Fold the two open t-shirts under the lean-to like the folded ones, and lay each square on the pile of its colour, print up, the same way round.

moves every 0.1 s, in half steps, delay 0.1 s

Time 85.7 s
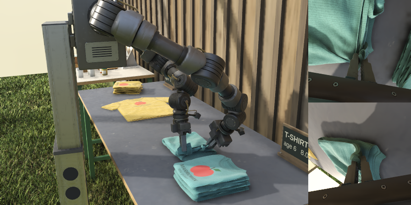C517 R555656593460577549528562426008e543557531 L526656583506599484525483405008e506570651

hold
hold
hold
hold
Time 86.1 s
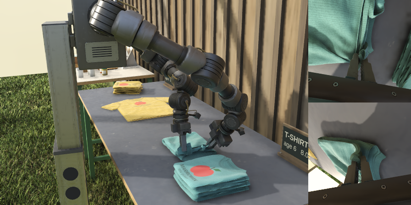C517 R555656593459577549528562426008e543557532 L526656583506599484525483405008e506570651

hold
hold
hold
hold
L500500500
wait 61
R498502505487502495504 L500502500499496498504
R497506508473502488516 L500506500501492497516e488514503
R499504507469502483500 L499508503501492497500
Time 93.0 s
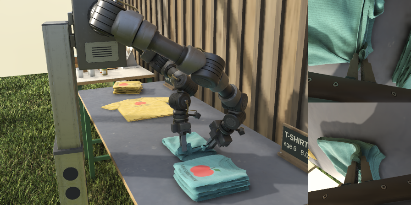C517 R554657593460579547529559424008e544556532 L526656583507598484526483405008e506570651

R500506500466502482500 L499508503500492496500e483520501
R502506495466502482500 L503506497499492494500e482520503
R505508491466502482500 L502508490498492494500
R506508484469502483500 L504508490496492495500e484518498
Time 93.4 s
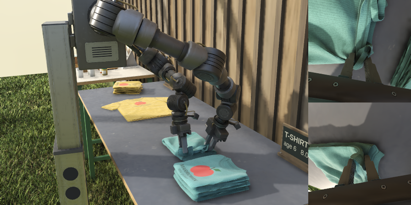C517 R555658593473593524534533412024e545552539 L526658582511598484531482407024e502575651

R506508484469502483500 L506506484496492495500e483518496
R507506482472500486500e498486542 L507504480e486514488
R507504480478500490500 L510502476498498496500e491508480
R511502474482500493500 L510502472
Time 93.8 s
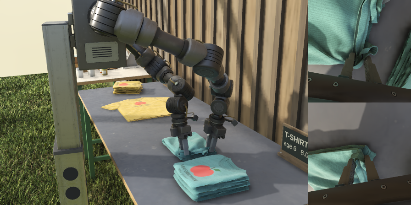C517 R556659590483598507535512407024e545550545 L527659580514598483535479409024e500577650

R511502469482500493500 L512502467497500497500
R511502469482500493500 L512500467
R512502471483500492500 L512500471
R510500476483500492500 L508500479499500498500
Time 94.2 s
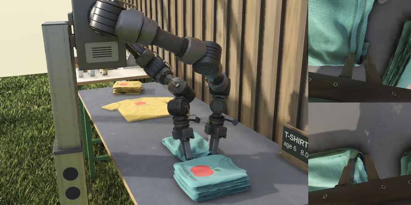C517 R558660584489599492535497406024e545549550 L530660573515597481535477409024e499577643

R508498479483498492500 L506498484497500497504
R507490486494500496500 L501490493497500497500
R506478493505500502497 L498478501495500498507
R505464496513500505500 L493464505494500496500e494510531
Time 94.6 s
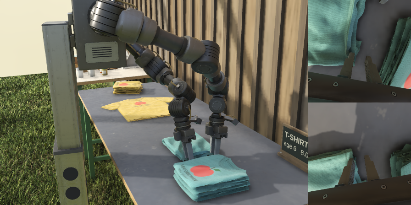C517 R560659580493599485535489407024e546547550 L531658570517596480534475409031e499577644

R504452498516500506500 L492456506494500496503e488516533
R504450500516500506500 L488454507495500498500e487514531
R502456504516500506500 L487456510493500499504e486516530
R498468505515500505500 L486462519490500498500
